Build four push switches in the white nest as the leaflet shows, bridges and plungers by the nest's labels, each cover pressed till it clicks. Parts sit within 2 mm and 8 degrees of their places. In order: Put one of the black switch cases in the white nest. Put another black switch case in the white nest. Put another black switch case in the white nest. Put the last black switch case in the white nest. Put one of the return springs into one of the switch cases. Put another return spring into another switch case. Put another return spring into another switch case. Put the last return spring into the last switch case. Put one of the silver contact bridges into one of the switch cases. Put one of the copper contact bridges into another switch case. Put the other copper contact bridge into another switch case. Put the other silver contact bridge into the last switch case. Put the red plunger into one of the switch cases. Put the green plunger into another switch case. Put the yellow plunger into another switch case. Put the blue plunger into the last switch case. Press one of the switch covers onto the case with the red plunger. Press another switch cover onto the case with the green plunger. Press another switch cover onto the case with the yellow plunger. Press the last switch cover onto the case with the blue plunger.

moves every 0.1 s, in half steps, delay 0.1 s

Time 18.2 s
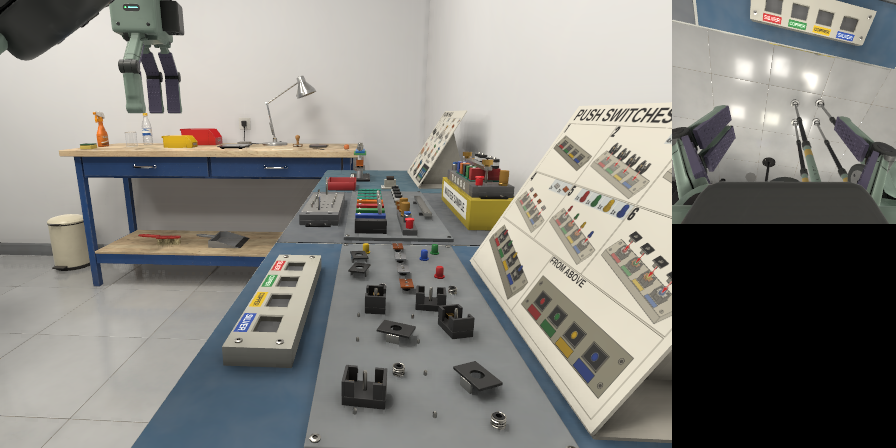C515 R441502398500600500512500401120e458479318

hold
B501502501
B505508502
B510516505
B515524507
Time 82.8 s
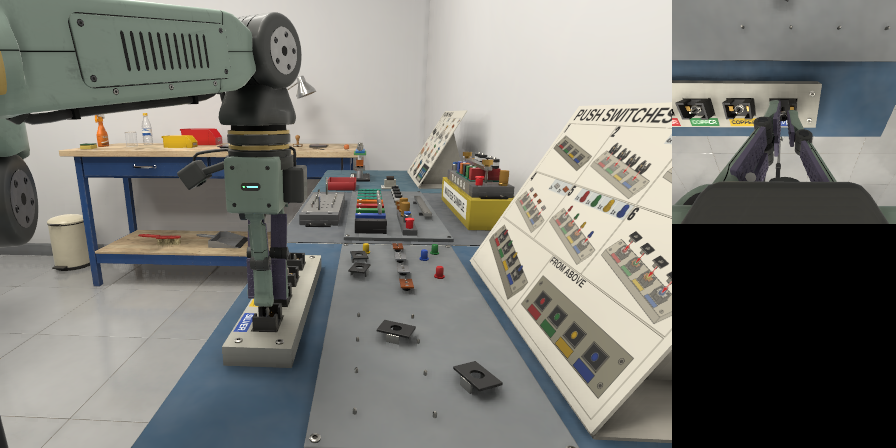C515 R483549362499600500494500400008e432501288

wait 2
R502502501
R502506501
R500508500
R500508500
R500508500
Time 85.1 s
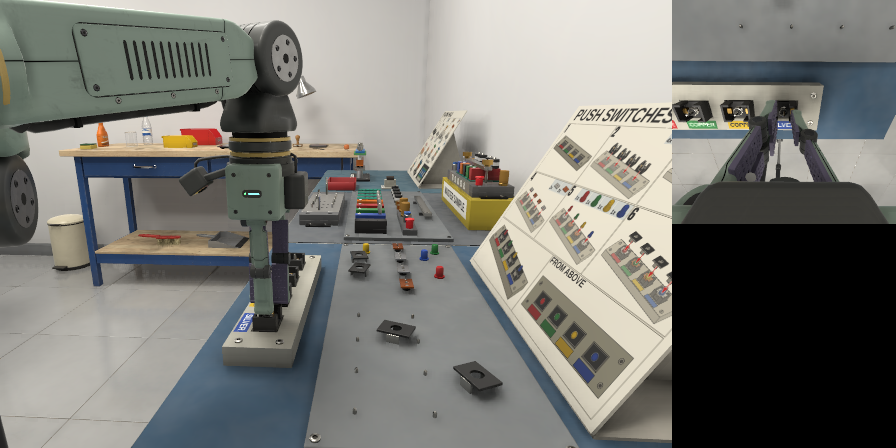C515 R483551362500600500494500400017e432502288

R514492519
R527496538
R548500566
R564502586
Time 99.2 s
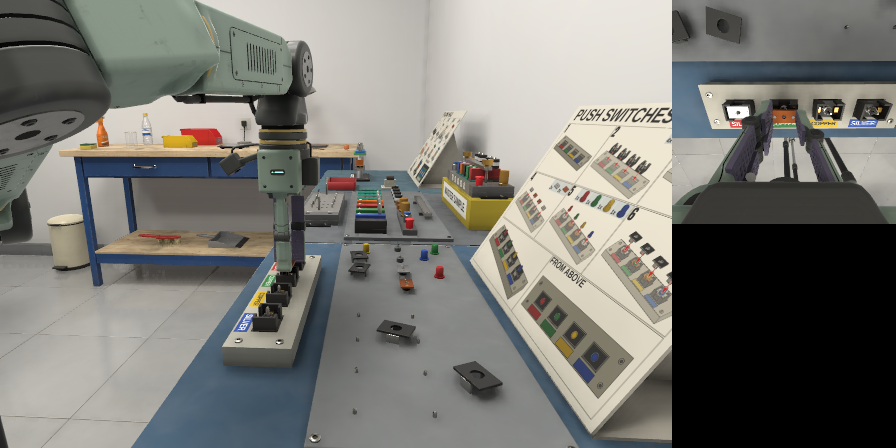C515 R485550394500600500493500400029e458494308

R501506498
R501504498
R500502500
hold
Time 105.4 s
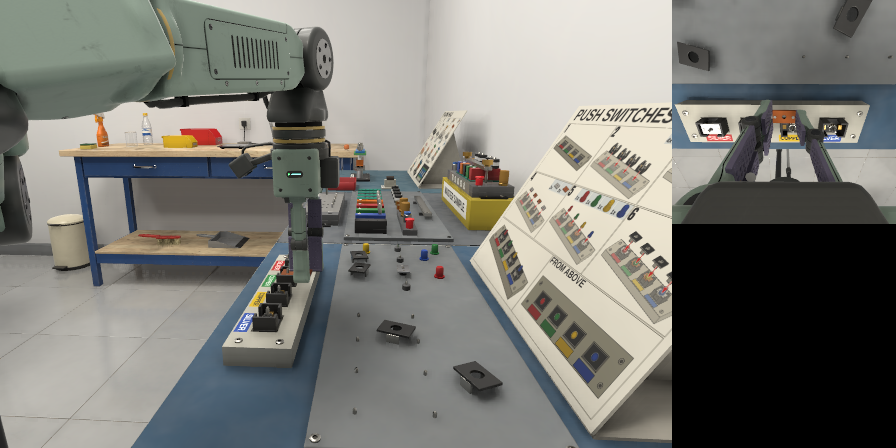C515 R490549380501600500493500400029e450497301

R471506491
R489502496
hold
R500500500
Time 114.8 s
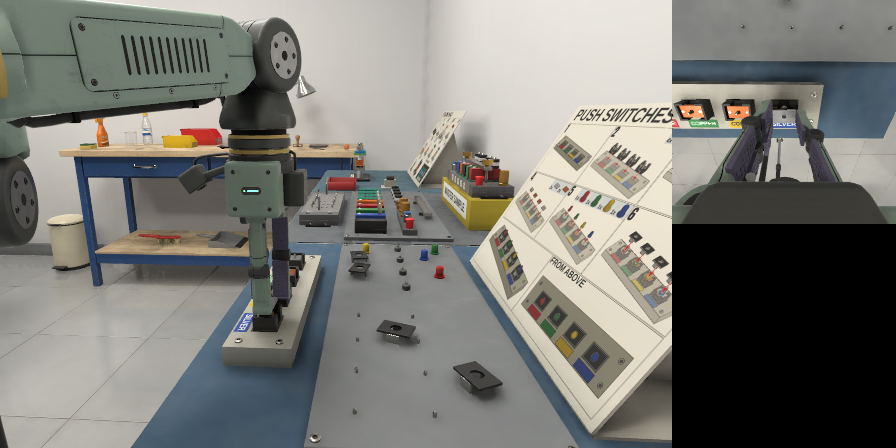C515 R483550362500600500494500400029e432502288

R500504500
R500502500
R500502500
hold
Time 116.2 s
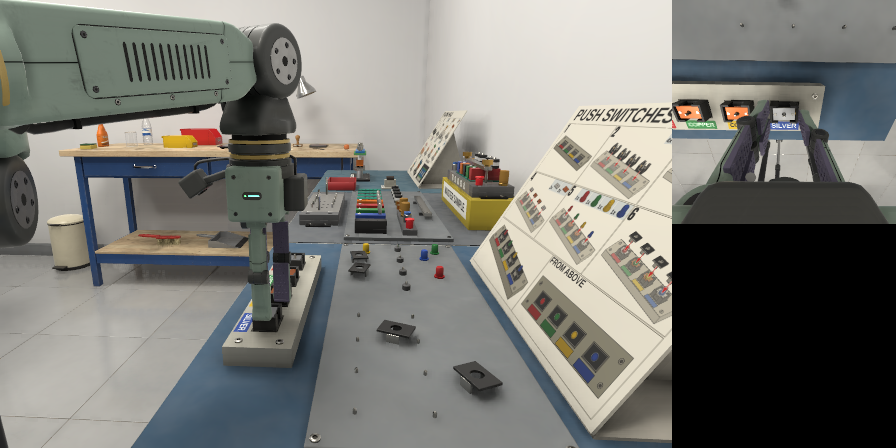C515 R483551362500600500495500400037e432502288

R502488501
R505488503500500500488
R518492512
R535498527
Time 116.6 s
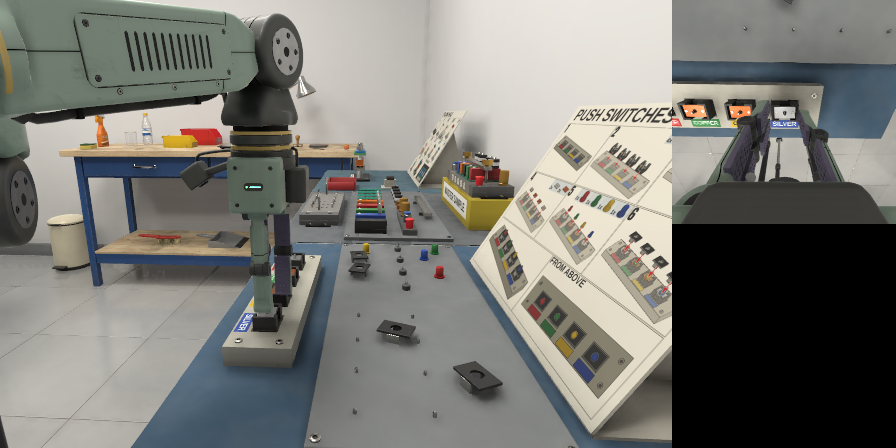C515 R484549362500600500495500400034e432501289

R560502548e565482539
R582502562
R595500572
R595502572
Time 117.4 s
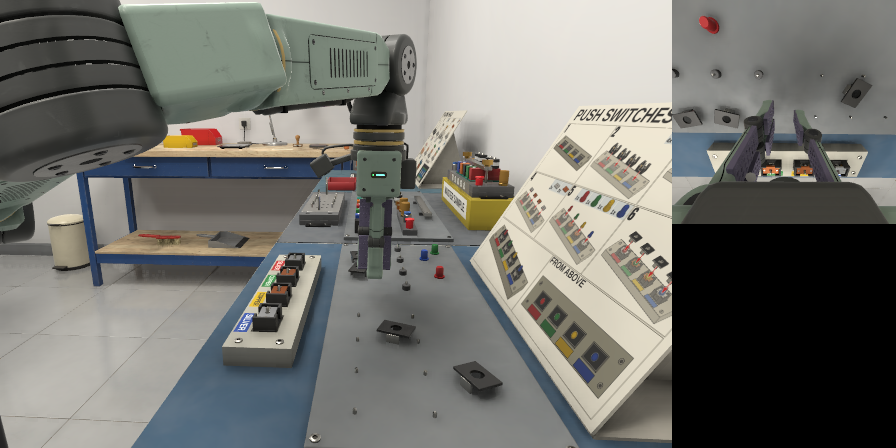C515 R518550388499600500494500400025e464498313

R597512573
R589512566
R573510554
R550510537
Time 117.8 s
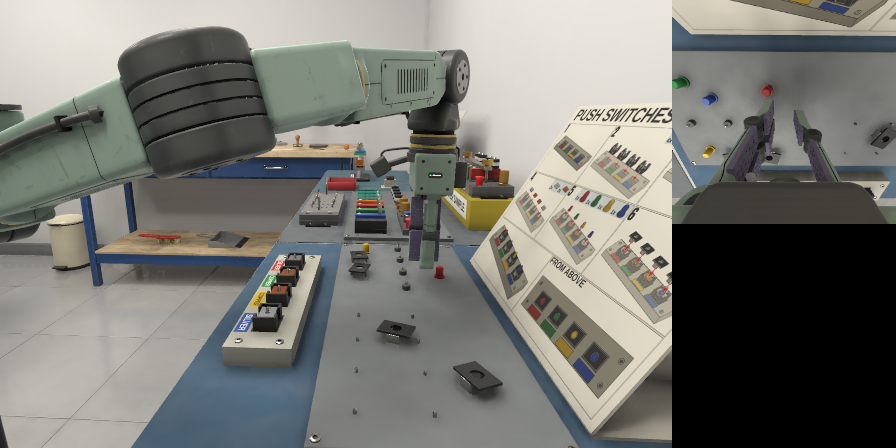C515 R537552402498600500494500400025e477501333

R526506519
R510502506
hold
hold
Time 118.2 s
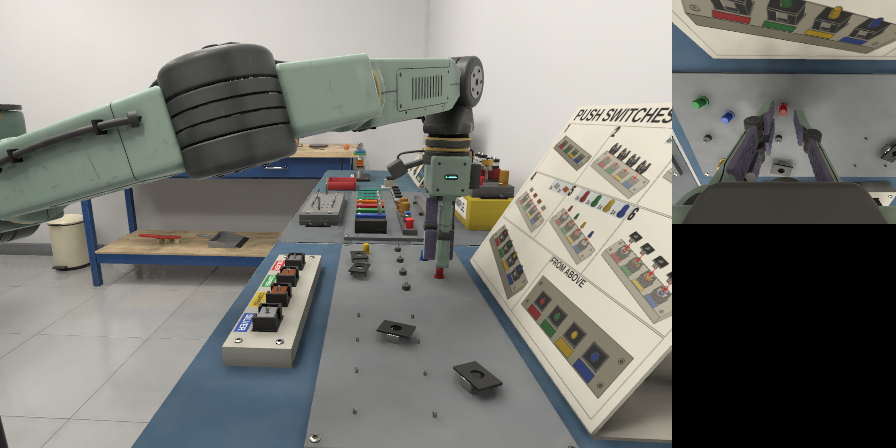C515 R542553406499600500494500400025e481502341

hold
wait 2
R500506500
R502514501
R502520501
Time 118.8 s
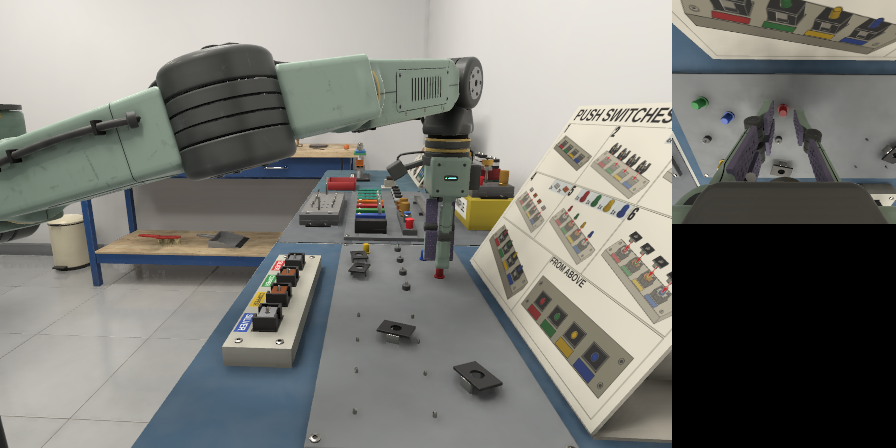C515 R542554406500600500494500400025e481503341

R500520500
R500514500
R500508500
R500504500
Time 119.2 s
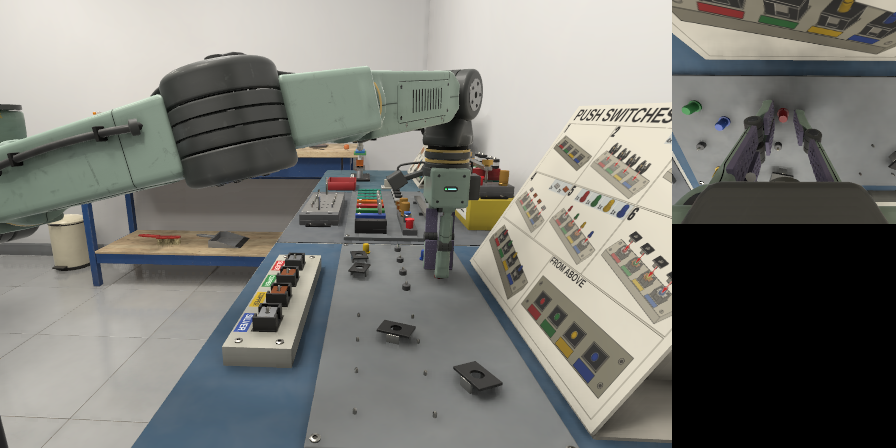C515 R542558406499600500494500400025e481504340

hold
hold
R500500500500500500482
hold
hold
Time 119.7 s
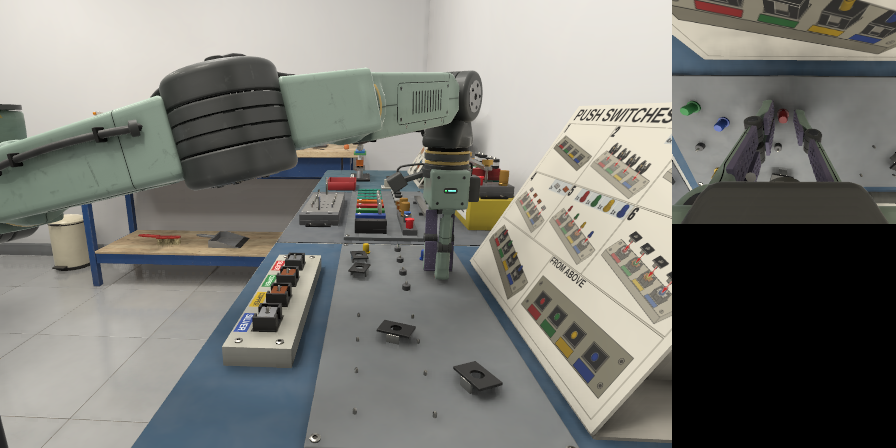C515 R542558406499600500494500400025e481505340

hold
hold
hold
hold
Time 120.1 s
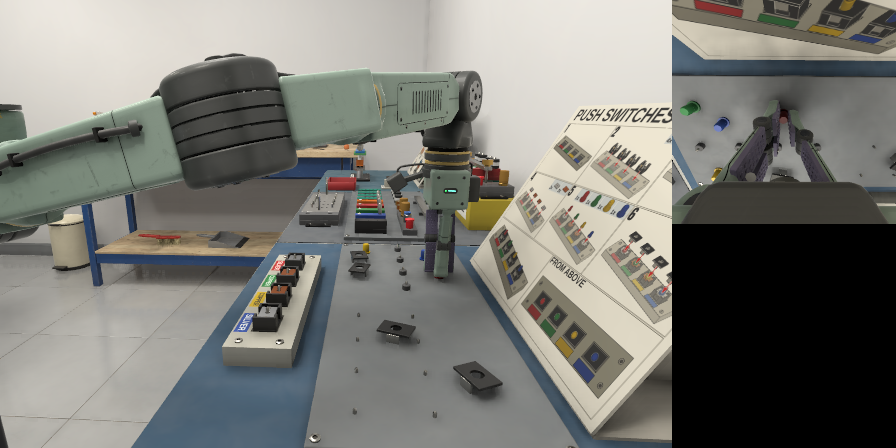C515 R542558406499600500494500400010e481505340

hold
R500488500
R495474502
R474452501
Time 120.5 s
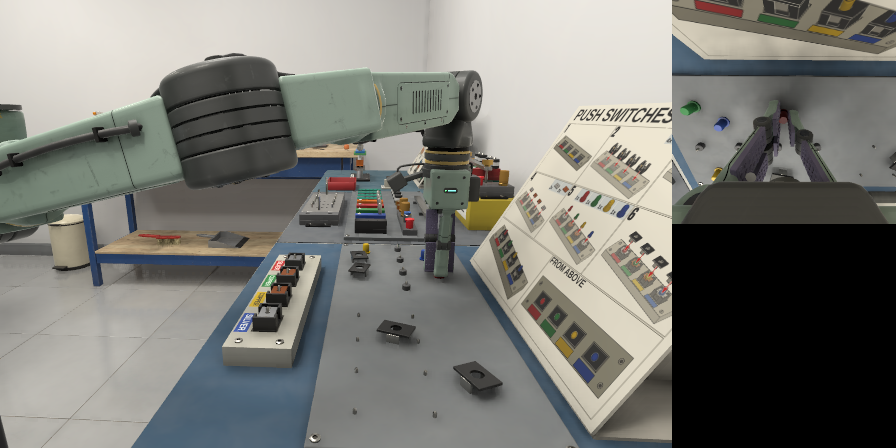C515 R542557406499600500494500400009e481504340

R446442502
R410454505
R383478508
R365496507
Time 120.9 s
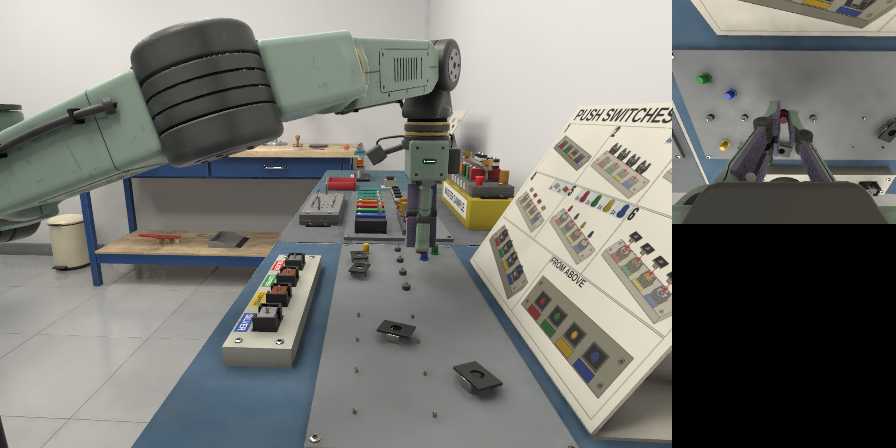C515 R535548407500600500494500400009e478498335

R361502507e464476450
R361506507
R367506508
R396508506
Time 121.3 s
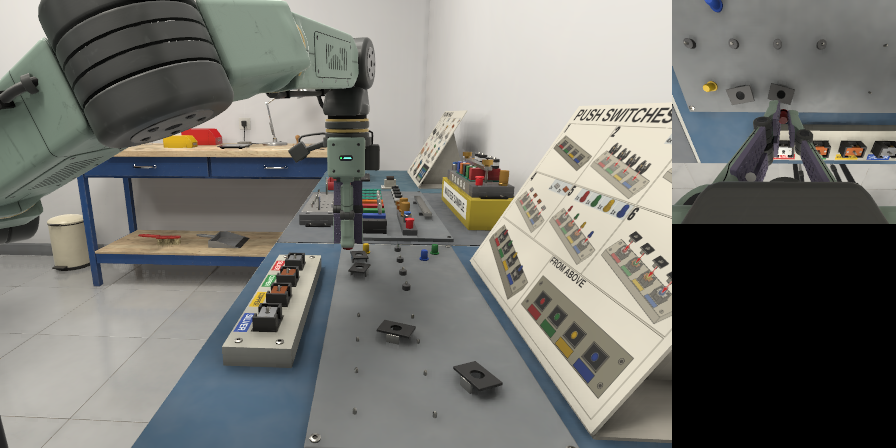C515 R503547409501600500494500400009e470493325

R427508503e496510486
R461504501e507524495
R486502501e512528500
Re508518502
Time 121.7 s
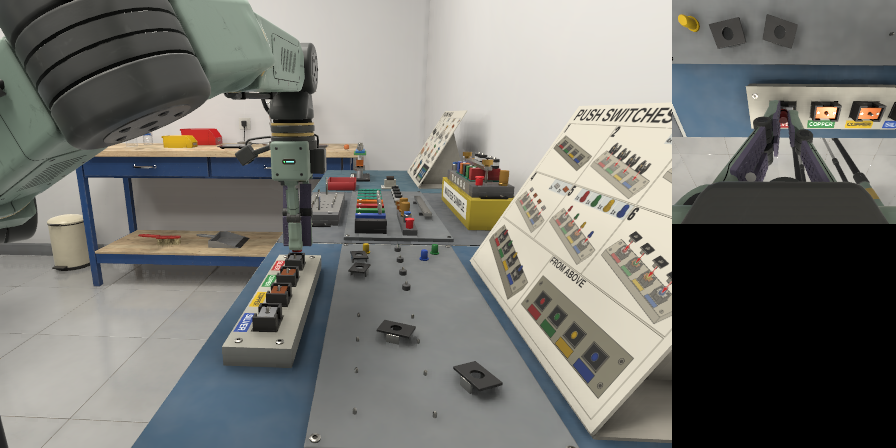C515 R487548409500600500494500400009e468494321

hold
hold
hold
hold
hold
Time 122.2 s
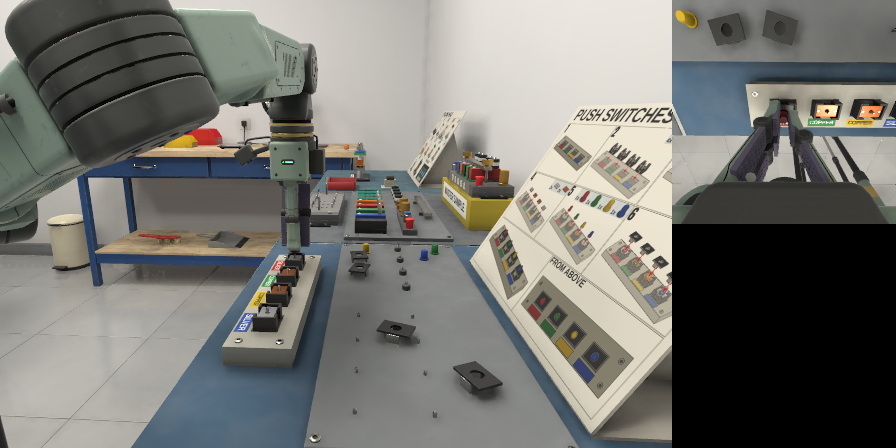C515 R486548409500600500494500400009e469496321

hold
R500504500
R500506500
R500510500
R500510500
R500510500
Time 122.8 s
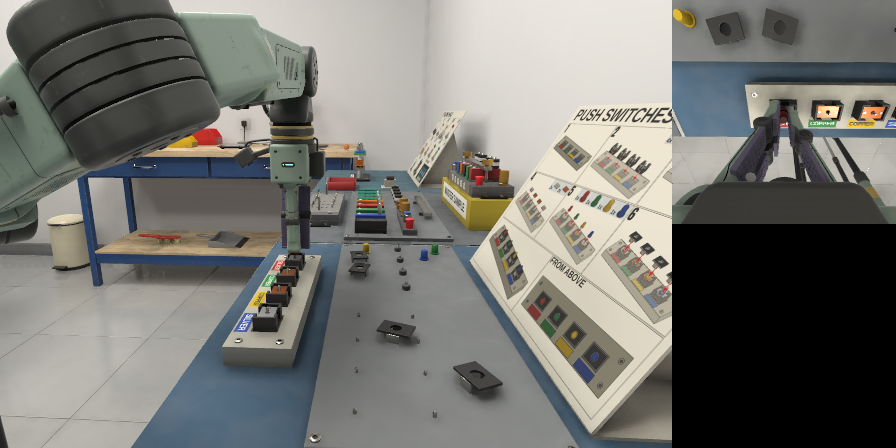C515 R486550410499600500494500400009e469497321

R500508500
hold
R500502500
hold
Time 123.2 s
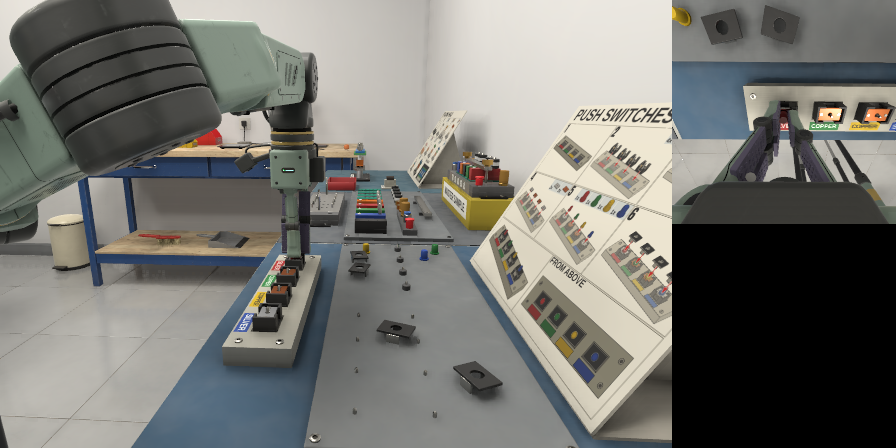C515 R486551410499600500494500400009e470498321

hold
R500500500500500500509
hold
hold
hold
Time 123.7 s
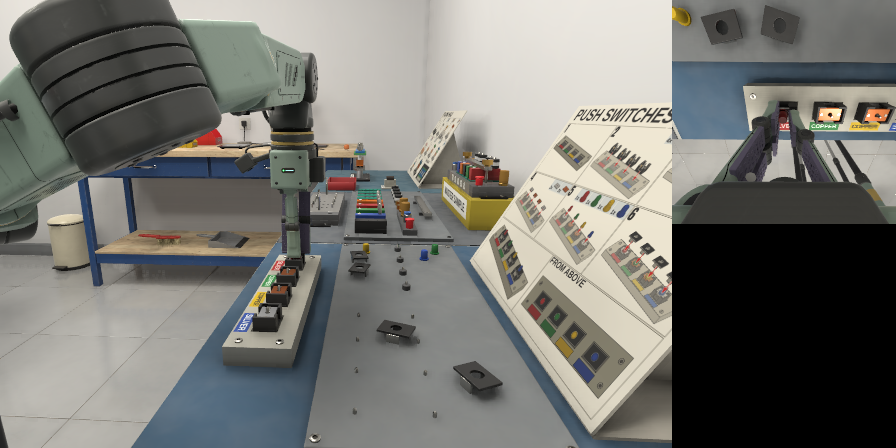C515 R486551410499600500494500400015e470498321

hold
hold
R500494500
R500486500
R500478500
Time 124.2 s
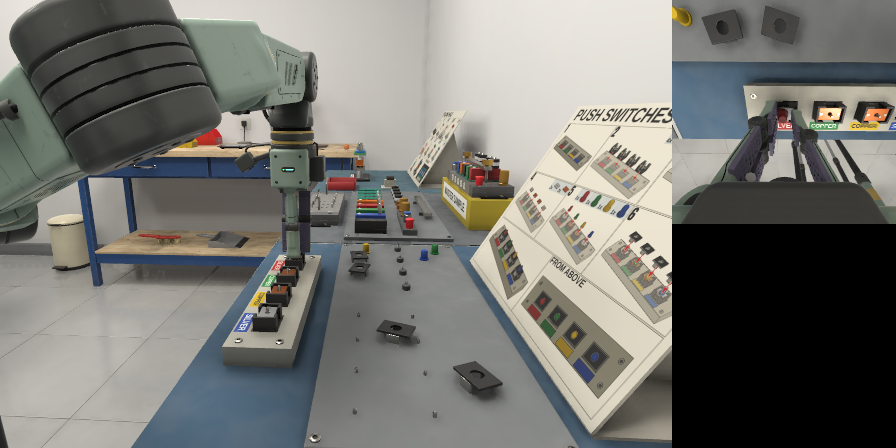C515 R486550410499600500494500400018e470498321

R505476503500500500507
R522484510
R544494520
R575502533
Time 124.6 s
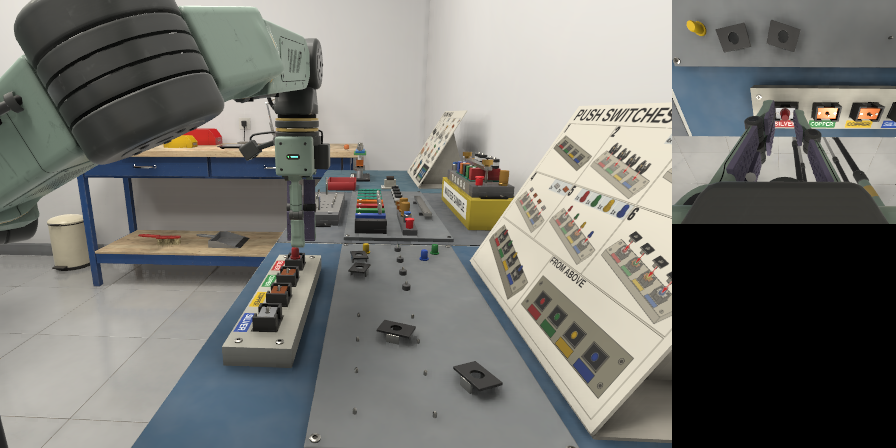C515 R489547411499600500494500400025e470496322

R600502542
R617506549
R620510551
R622516552
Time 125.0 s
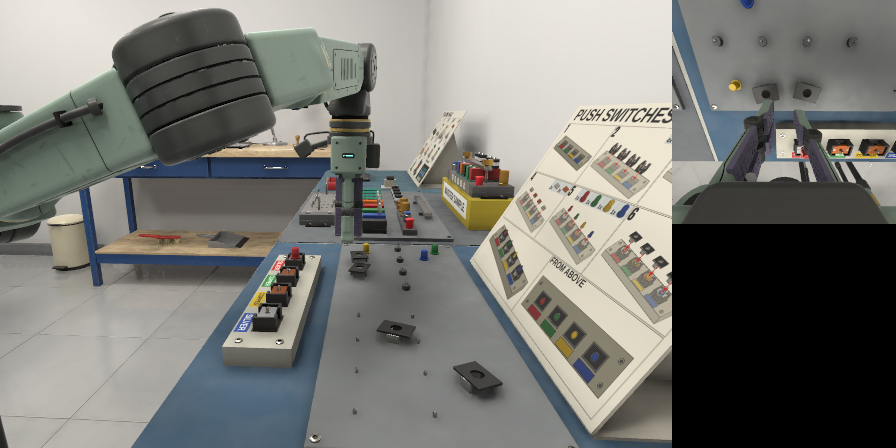C515 R511547420498600500494500400025e477498334

R621518550
R619520550
R612520546500500496500
R590516539
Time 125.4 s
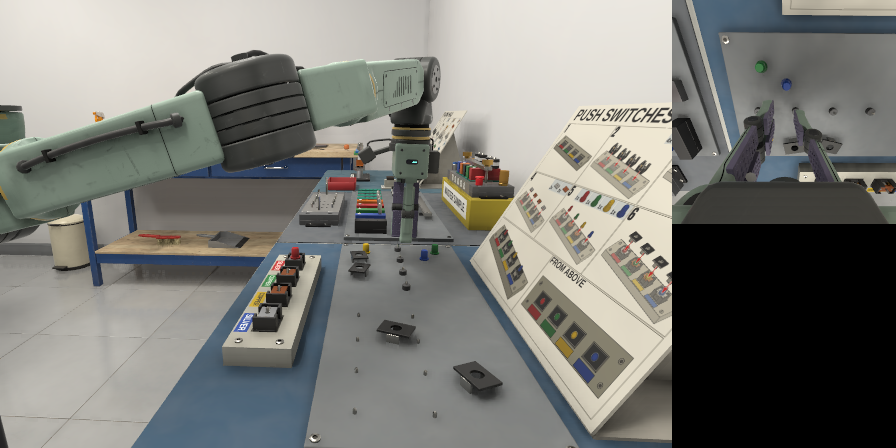C515 R535551430498600500494500400025e484502354

R563512526
R535508515
R515504506
hold
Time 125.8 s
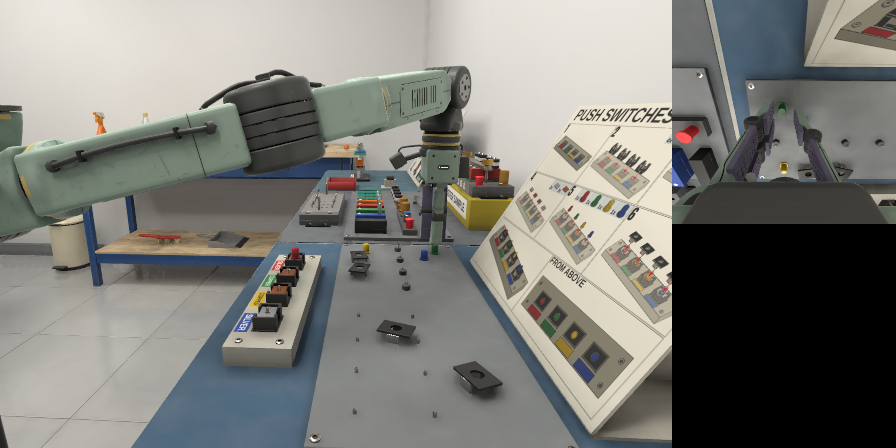C515 R546553435498600500494500400025e486505370

hold
hold
hold
hold
R502506501
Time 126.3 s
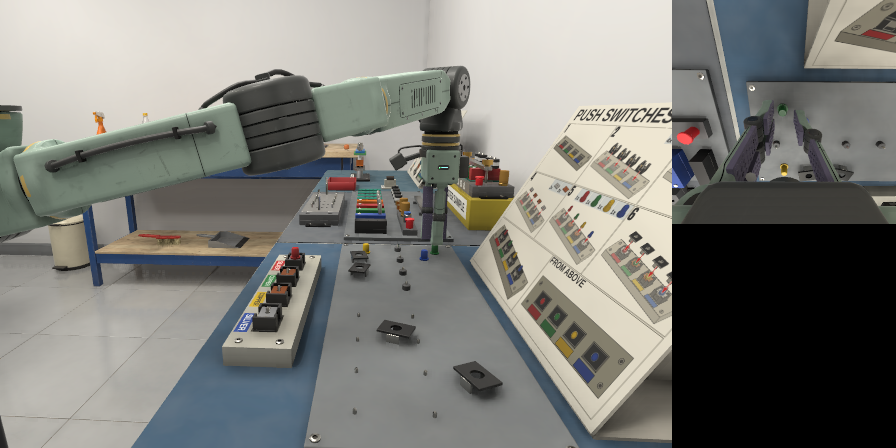C515 R547553435500600500494500400025e486505369

R502512501
R502520501
R500520500
R500516500
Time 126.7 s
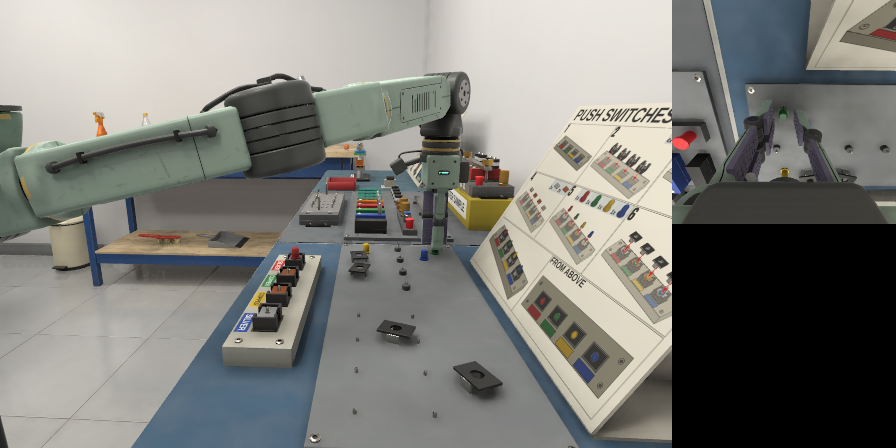C515 R547556435500600500494500400025e486506369

R500510500
hold
hold
R500500500500500500482
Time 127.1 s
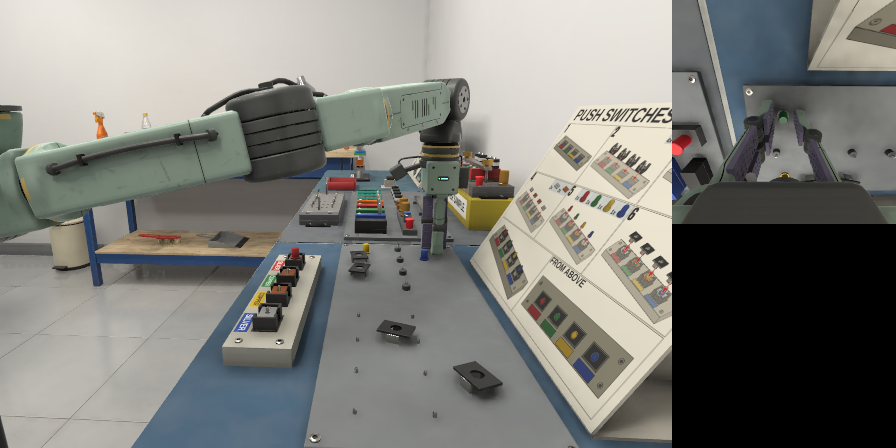C515 R547558435500600500494500400025e487508369

hold
hold
hold
hold
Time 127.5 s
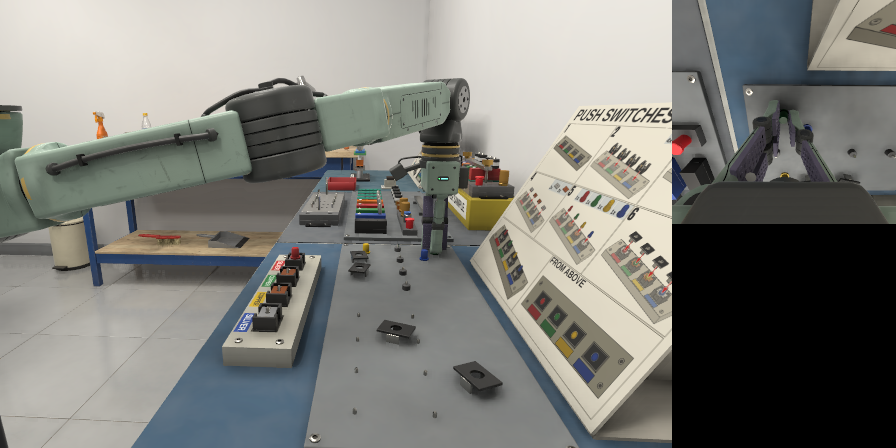C515 R547558435500600500494500400010e487508369

hold
R500500500500500500497
hold
hold
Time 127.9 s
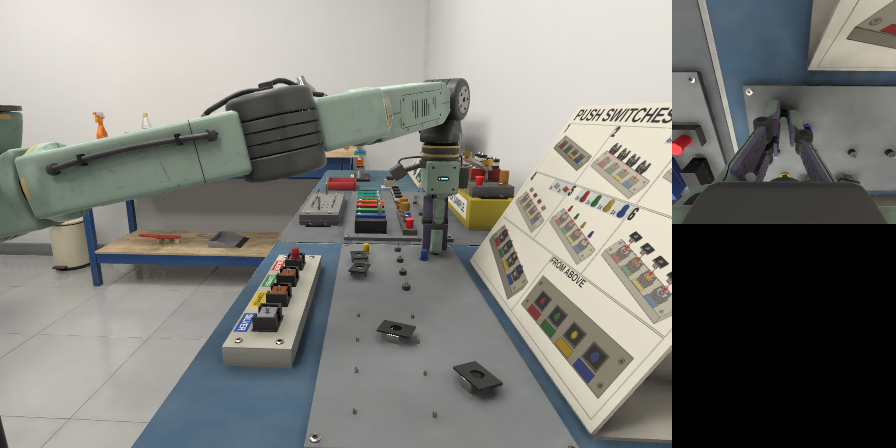C515 R547558435500600500494500400009e487508369

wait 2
R500488500
R495474497
R482452488
R462442474
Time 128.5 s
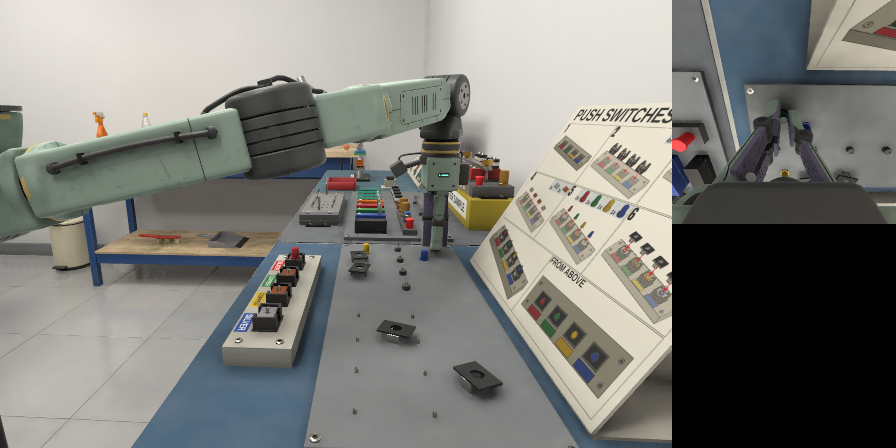C515 R547556435500600500494500400009e486506369

R438454456
R416478441
R403492432
R398498432
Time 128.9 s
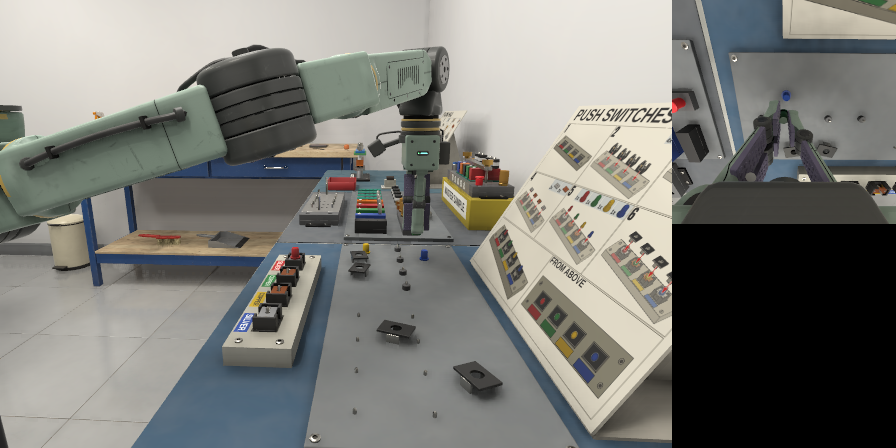C515 R535547427501600500494500400009e483500353

R397502431
R397504431
R398504432
R397506431
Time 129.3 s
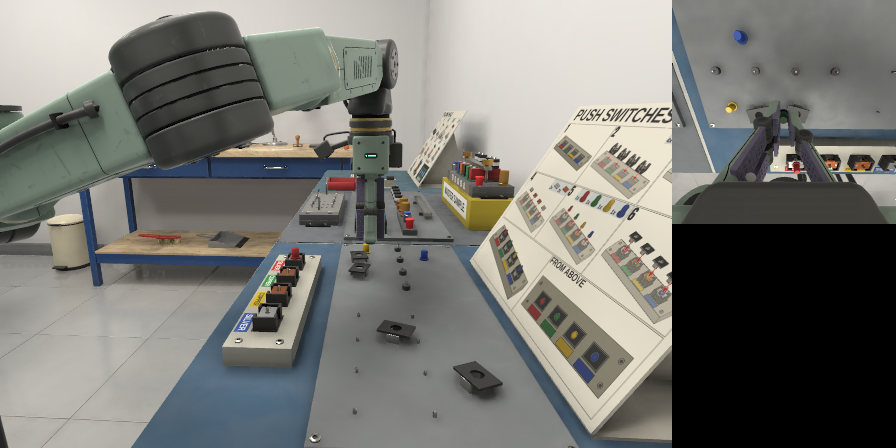C515 R516547414501600500494500400009e476498331

R398506432
R405506436e444498425
R424506448
R445504463
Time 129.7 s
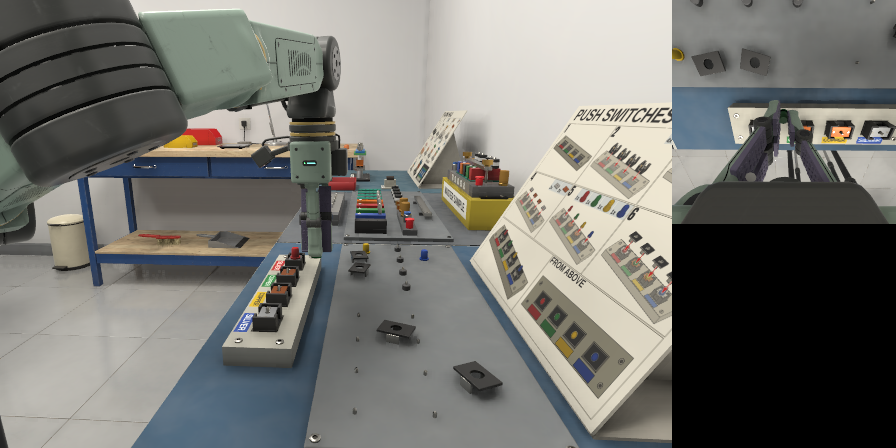C515 R493548399501600500494500400009e464498313

R473502483
R490502494
hold
hold
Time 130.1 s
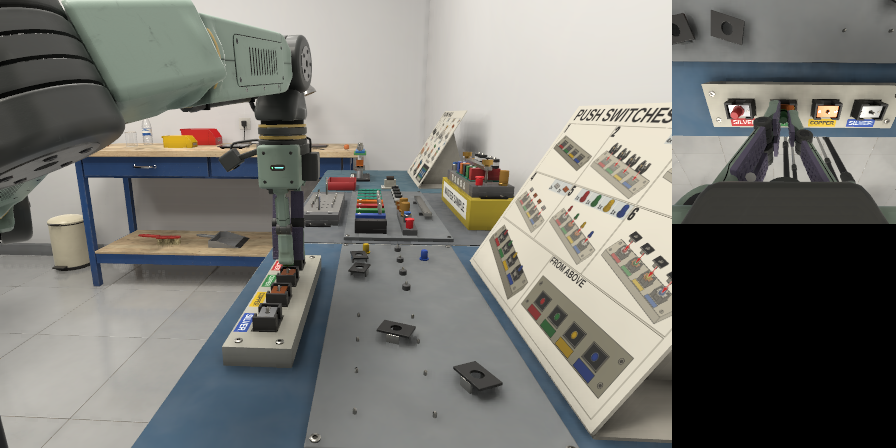C515 R485548394500600500494500400009e459499308

hold
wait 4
R500502500
R500506500
R500510500
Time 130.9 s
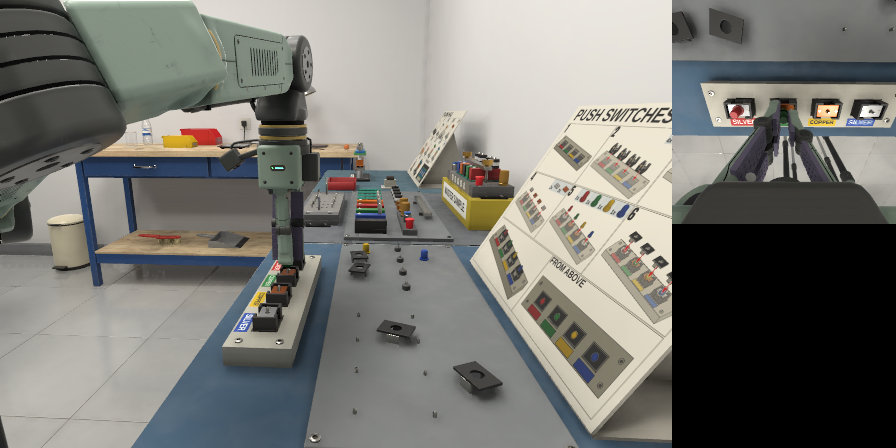C515 R485549394500600500494500400009e459499308

R500512500500502500500
R500510500
R501508498
hold
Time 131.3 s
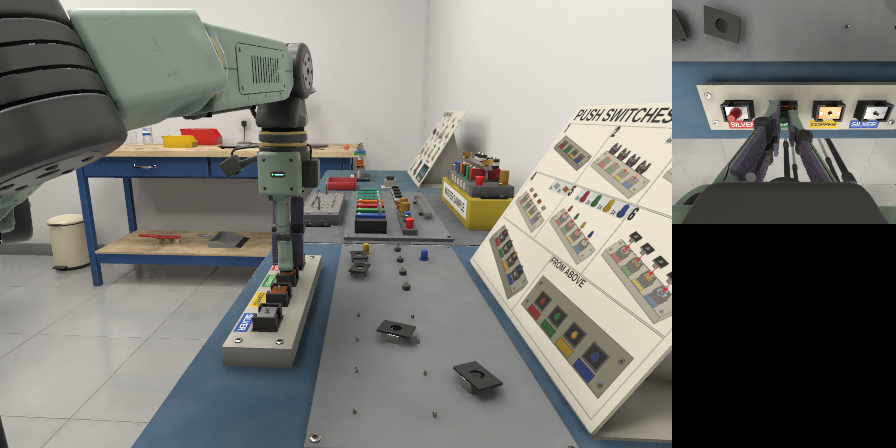C515 R485550394500600500493500400009e459500308

R500502500
hold
hold
R500500500500500500509
hold
